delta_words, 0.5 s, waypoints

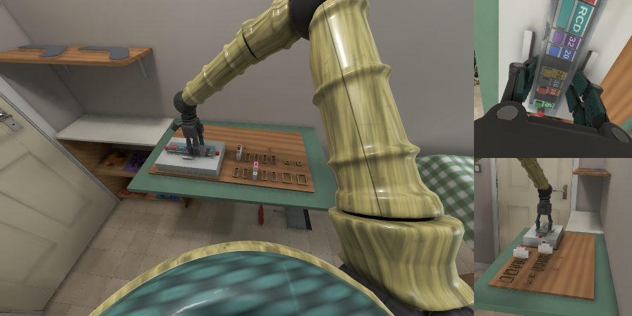R -197 519 575, 0 100 0, 14 0 99, 59. Base. Head -12 46. Camera 627, 0 72 70, 100 0 0

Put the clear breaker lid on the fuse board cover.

R down 16 tipaway 0 close 10 B500500500
